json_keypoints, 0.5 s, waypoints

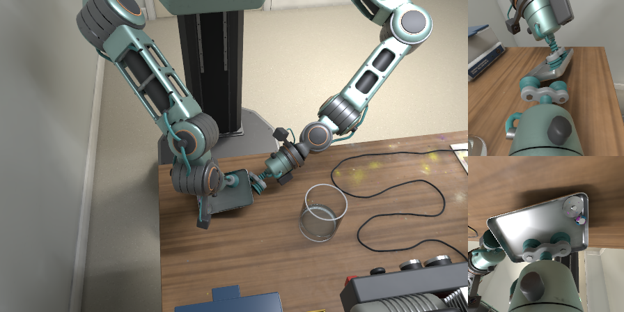R 580 -44 47, -42 31 -85, -7 -95 -31, 0. L 594 17 46, 34 -87 -35, -90 -19 -40, 40. Camera 1059 -88 790, -60 9 -80, 14 99 0
{"right": {"points": [630.8, -81.3, 149.2, 580.7, -34.1, 50.4, 579.3, -53.0, 44.1]}, "left": {"points": [553.2, 121.8, 88.8, 567.5, 11.7, 34.3, 621.4, 23.2, 58.2]}}

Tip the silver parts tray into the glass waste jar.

{"right": {"points": [642.2, -114.3, 143.5, 585.8, -35.6, 71.9, 582.4, -51.4, 60.1]}, "left": {"points": [545.1, 108.9, 94.9, 576.1, -4.7, 56.8, 621.6, 11.7, 92.3]}}
